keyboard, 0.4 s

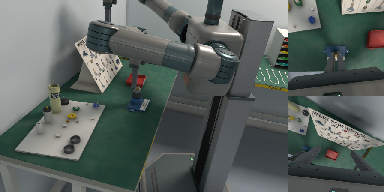R -171 375 1420, 0 100 0, -7 0 100, 128. L 0 591 1155, -1 100 0, 12 0 99, 11. Camera 701, 4 49 87, 100 -8 0

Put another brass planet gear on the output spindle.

L> d1 s1 z15
